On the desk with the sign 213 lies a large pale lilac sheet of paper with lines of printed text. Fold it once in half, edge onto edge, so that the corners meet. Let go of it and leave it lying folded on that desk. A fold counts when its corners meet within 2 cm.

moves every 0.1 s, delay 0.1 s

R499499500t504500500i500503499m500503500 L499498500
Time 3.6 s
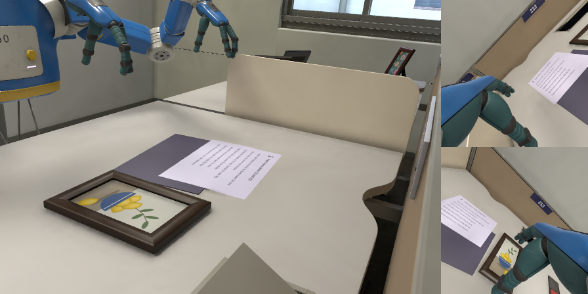C520 R444535453500600500585500448096t515488623i521606624m504606625e371502401 L497536543500600500415500552096t515512623i521394624m504394625e448542612

Rt517508501i502509496m500517495
Rt517518502i502507497m500518494
Rt513533503i502507497m500518493
Rt507534500i502507496m500517491
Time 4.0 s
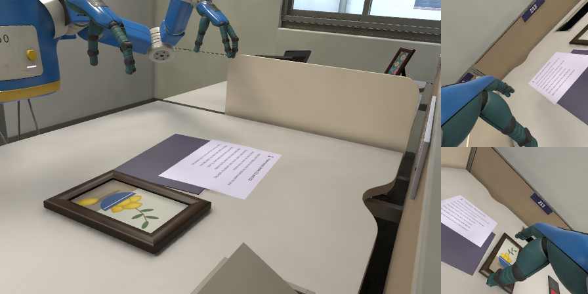C520 R444535453500600500585500448096t529496625i523610622m504620622e372502401 L497536544500600500415500552096t515512623i521394624m504394625e448542612

Rt505536494i501507496m500515491
Rt505535490i501507496m501512493
Rt504532487i501507496m501508496
Rt502529484i501507496m500506497
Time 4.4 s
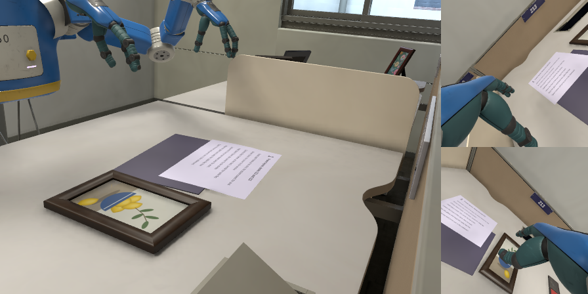C520 R444535453500600500585500448068t538546619i524616619m504642611e372502401 L497536544500600500415500552096t515512623i521394624m504394625e448542612

Rt500521485i501507496m500506496
Rt503512489i500507496m500506496
Rt511506491i500507495m500506495
Rt514503492i500507495m500504496
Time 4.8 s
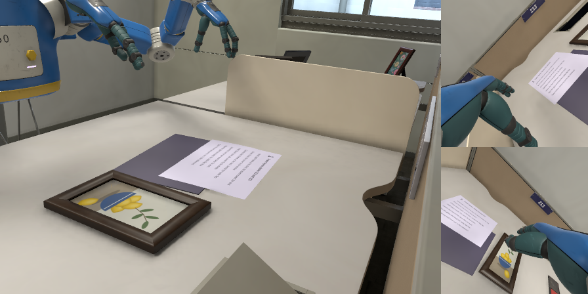C520 R444535453500600500585500448050t541571603i525623616m504649606e372502401 L497536544500600500415500552096t515512623i521394624m504394625e448542612

Rt514503491i501507495
Rt513504490i501506495
Rt512504489i501506495
R497498499t510505488i501506495
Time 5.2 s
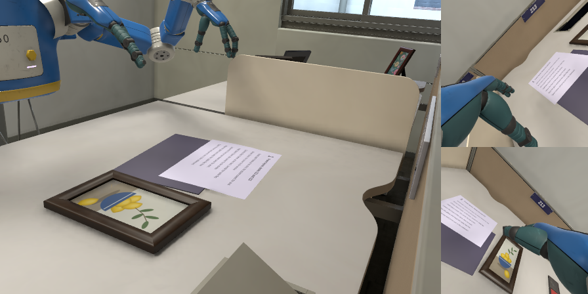C520 R444535453500600500585500448051t559575592i525630611m504653602e372502401 L497536544500600500415500552096t515512623i521394624m504394625e448542612

R497497499t507505488i501506495
Rt503504491i500506494
Rt501502494i500506494
Rt500502496i500506494
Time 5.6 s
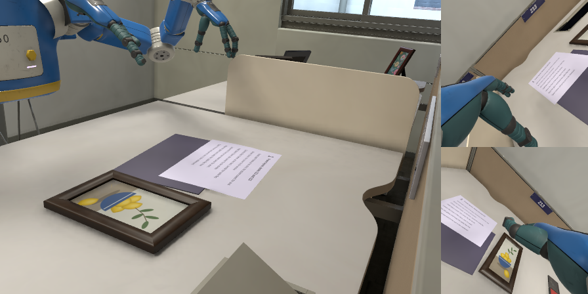C520 R443535453500600500585500448048t570582577i526637605m504653602e371502401 L497536544500600500415500552096t515512623i521394624m504394625e448542612

Ri501505494
Rt501501499i501505494 Li501490496m500488498
Rt502500499i501505494 Lm500486497
Li501490496m500488497
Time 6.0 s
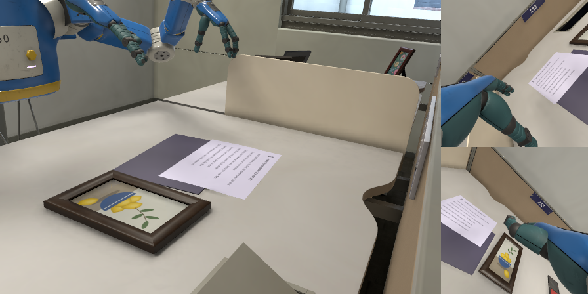C520 R443535453500600500585500448049t570583574i526641600m504653602e371502401 L497536544500600500415500552096t515512623i521392623m504390625e448542612

Rt501500499 Li501492496m500493498
Ri500500499
Ri500499501
Rt500501500i500498502
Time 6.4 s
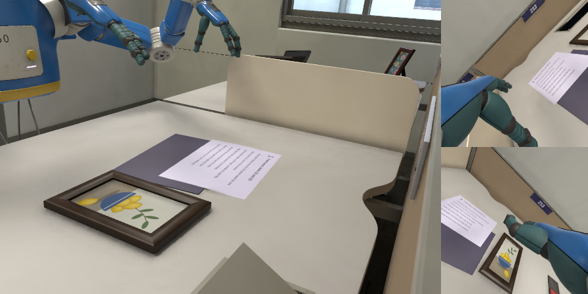C520 R443535453500600500585500448051t571583573i527645595m504653602e371502401 L497536544500600500415500552096t515512623i523380618m504377622e448542612

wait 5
Rt500499500 L497498499
L497497499
Rt501500500
hold
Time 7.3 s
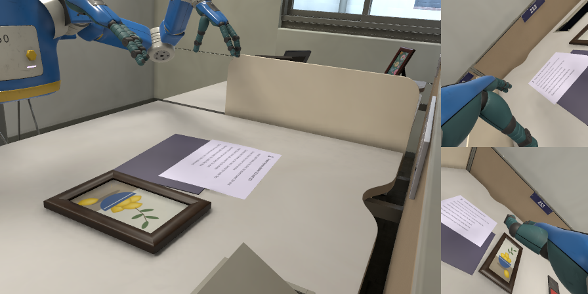C520 R443535453500600500585500448050t571584573i527643597m504653602e371502401 L497536543500600500415500552096t515512623i523380618m504377622e448542612

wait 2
R498499499 L498498499
R496499497 L497498496 B500501502
R493499493500501500500 L496498491500501500500 B500503505
R490498489500502500500t499500500 L496499486500502500500 B501506508
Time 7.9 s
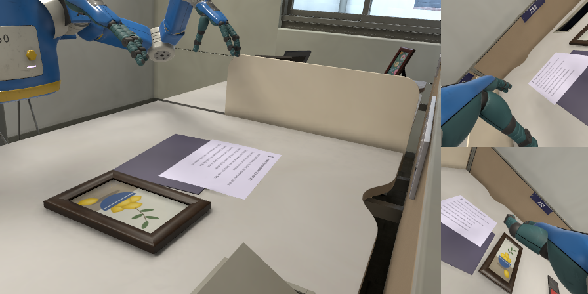C520 R443535453500600500585500448049t572584573i527643597m504653602e371502401 L496535543500600500415500552096t515512623i523380618m504377622e448541612

R487498485500503500500 L495499481500503500500 B501509511
R485499481500503500500 L495499475500503500500 B501511514
R482499478500503500500t499500500 L494499471500503500500 B501512517
R480498475500504500500 L492498468500504499500 B501513519
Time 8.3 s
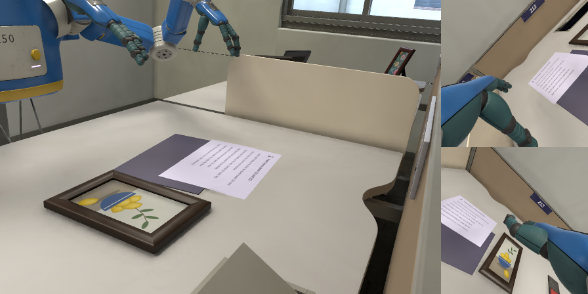C520 R443535453500600500585500448049t571584573i527643597m504653602e371502401 L496535543500600500415500552096t515512623i523380618m504377622e451540614

R478499473500505500500 L491498464499505499500 B501515521
R476499471500505500500t501500500 L490498462499505500500 B501516522
R476499471500505500500 L491499462499505500500 B501516522
R477498471500504500500 L491499463500505500500 B501515521
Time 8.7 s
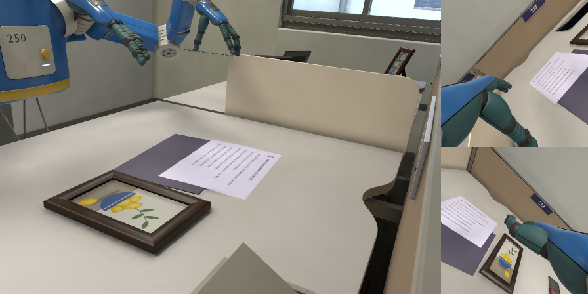C520 R444535454500600500585500448049t571584573i527643597m504653602e370502402 L497535544500600500415500552096t515512623i523380618m504377622e455539618

R477499472500504500500t501500500 L491498464500504500500 B501514520
R478499473500504500500 L491498465500504500500 B501514519
R480499475500504500500 L492498468500504500500 B501513518
R484498479500503500500 L493499473 B501511515
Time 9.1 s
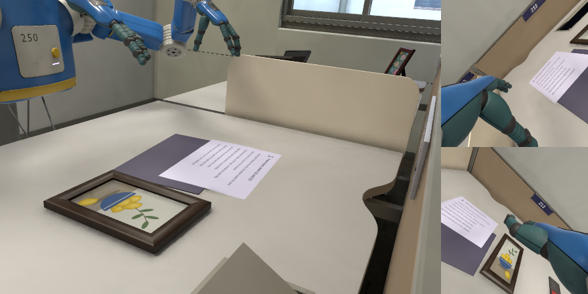C520 R444535454500600500586500448049t572584573i527643597m504653602e367501405 L497535545500600500414500552096t515512623i523380618m504377622e459538620

R486498483500503500500t499500500 L494499479500502500500 B501509512
R489499487 L495499483500502500500 B501506509
R493499491 L497498489 B500504506
R496499495500501500500t499500500 L498498494
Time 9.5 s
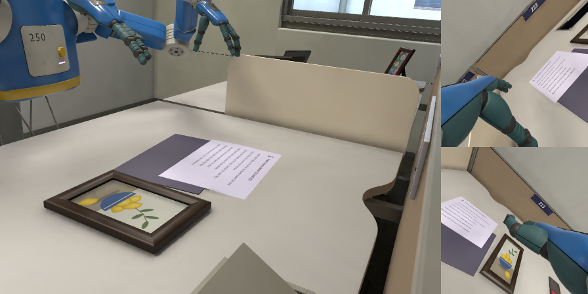C520 R444534454500600500586500448049t572584573i527643597m504653602e364500407 L497535545500600500414499552096t515512623i523380618m504377622e462538621

hold
hold
Rt501500500
hold
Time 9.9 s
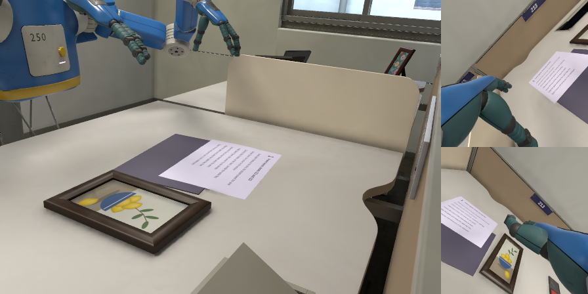C520 R444534454500600500585500448049t571584573i527643597m504653602e363500408 L496535545500600500414499552096t515512623i523380618m504377622e462538621

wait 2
R499499501501500500500
R499501504503500501500
R499504507506500501500
R499507511509499502500
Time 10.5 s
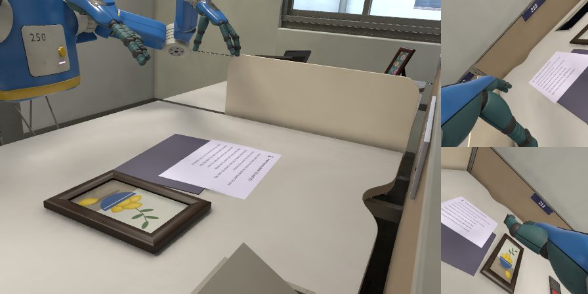C520 R444535454500600502585501448049t572584573i527643597m504653602e363500408 L496535544500600500414500552096t515512623i523380618m504377622e462538621

R500508515512499503500t499500500e501502500
R499509520516500504500e501502500
R499510524520501504500e500503500
R499510528524502505500e499505499
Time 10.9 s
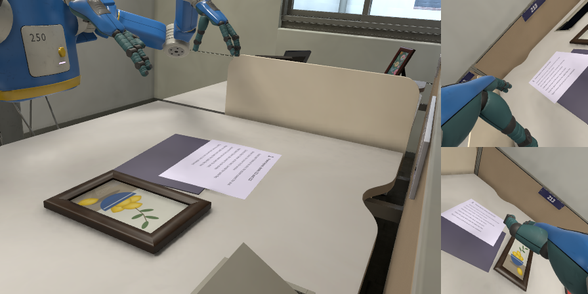C520 R444538460496598517585512450049t571584573i527643597m504653602e363501407 L496535544500600500414499552096t515512623i523380618m504377622e462538621

R500508531528503506500e500506499
R500504533531505507500t501500500e500507499
R502499535534507507500e500508499
R505494535537510508500e500508499
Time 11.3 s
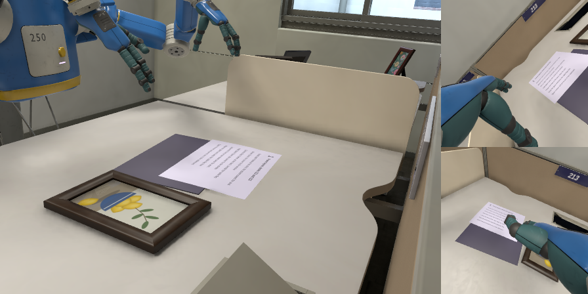C520 R444541473490586551582536455049t571584573i527643597m504653602e363503407 L496535544500600500414500552096t515512623i523380618m504377622e462538621

R509487533540513509500e498508498
R514481528543516510500e497508498
R520475520545520510500e496511498
R527471510547524512500e496512498
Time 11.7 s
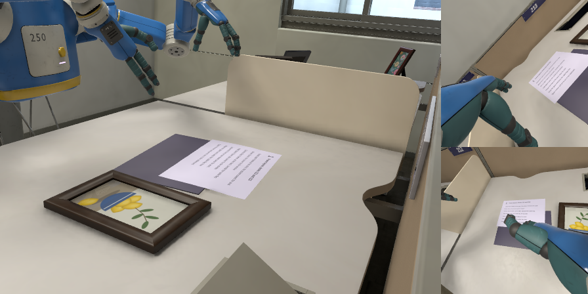C520 R447536487493547588569566470049t572584573i527643597m504653602e363506407 L496535544500600500414499552096t515512623i523380618m504377622e462538621

R535469497548528514500e496512498
R543470482549531515500t499500500e498510499
R548476465550535516500e497511499
R551485447550539518500e496511499
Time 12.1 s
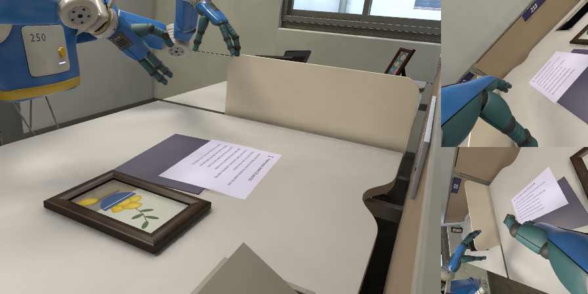C520 R462523488524488596549587499049t572584573i527643597m504653602e361510406 L496535544500600500414500552096t515512623i523380618m504377622e462538621

R551499429550542521500t500499500e496512499
R547515414548545522500t499500500e497514499
R538532403547547523500t501500500
R525547398545548523500e497511499
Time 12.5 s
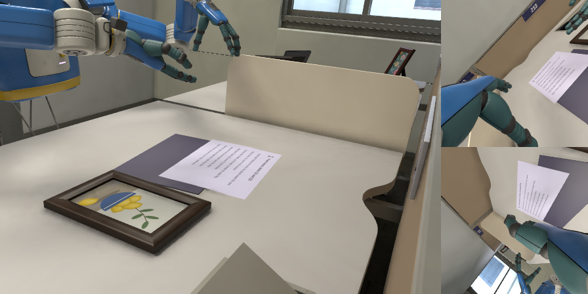C520 R484520460575451545535587535049t571584573i527643597m504653602e360514406 L496535544500600500414500552096t515512623i523380618m504377622e462538621

R511559398542548524500e499510500
R498567404539547524500e500510500
R486570415537544524500e501509500
R478566430534540523500e505510501
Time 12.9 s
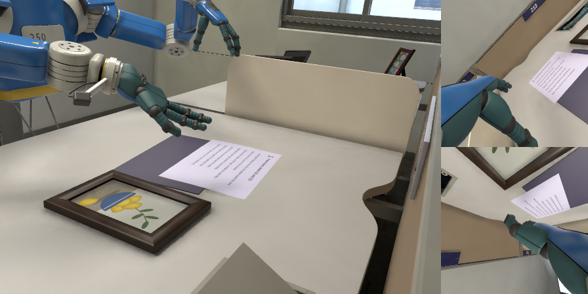C520 R491543418591476466541571558049t572584573i527643597m504653602e358519405 L496535544500600500414499552096t515512623i523380618m504377622e462538621

R475559445532536522500e506509501
R475551460531532520500e511509502
R478544474530527518500t499500500e513509502
R483534487529523516500e513506502
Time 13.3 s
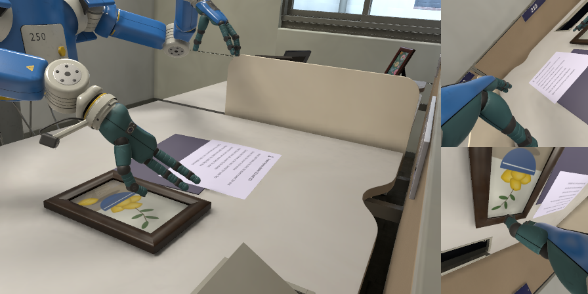C520 R481569392563524426552557563049t572584573i527643597m504653602e360522406 L496535544500600500414500552096t515512623i523380618m504377622e462538621

R487527497529519515500e515508503
R490520506528515513500e514507503
R493514512528512511500t499500500e515505503
R495510518528510509500t501500500e515506503
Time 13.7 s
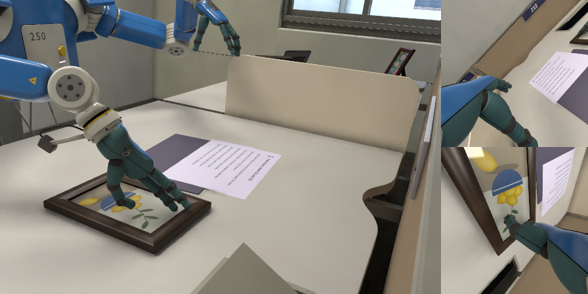C520 R474583390534562430560543568049t571584573i527643597m504653602e365525407 L497535544500600500414500552096t515512623i523380618m504377622e462537621

R498505521528508508500e515504503
R500501524527506507500e514505504
R501496525526504505500e513503503
R502493526525503504500e511505504
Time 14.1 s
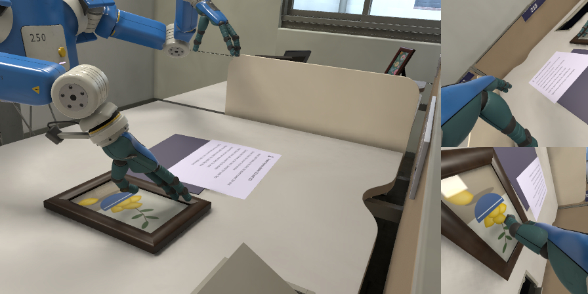C520 R473587398519587455564524573049t572584573i527643597m504653602e370526408 L496535544500600501414499552096t515512623i523380618m504377622e462538621

R503491524523502503500e513503503
R504487523521501502500
R504486521520501501500
R503485519518501501500t499500500e509503503
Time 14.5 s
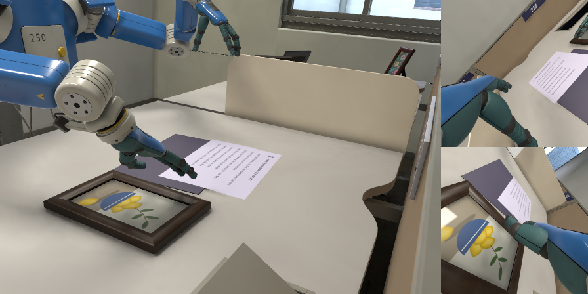C520 R474585408514598484565503576049t572584573i527643597m504653602e374527409 L496535544500600501414499552096t515512623i523380618m504377622e462538621

R503486517516500500500e509502503
R503486514513499500500e508501503
R503489512511499500500e507502503
R502490509508500500500t499500500
